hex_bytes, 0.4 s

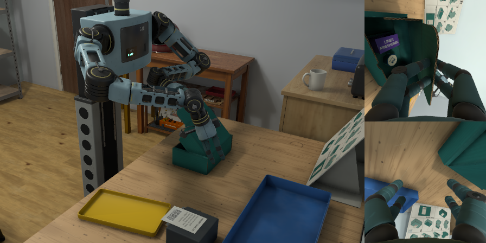R 135 656 1188, 40 91 14, -10 -11 99, 79, tips 18 -48 131, 19 47 131, -19 48 131, -19 -48 131. L 54 594 1446, 71 35 -61, 31 -93 -18, 0, tips 18 17 129, 19 2 128, -19 5 125, -19 19 130. Base. Camera 798, 1 42 91, 100 -3 0

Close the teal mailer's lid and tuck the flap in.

634AF3B177FC8137EB49580080080080080080080080080080080080080A7FB7FD800800800FFF80080080080080E7FF8007E7810800800800800800800
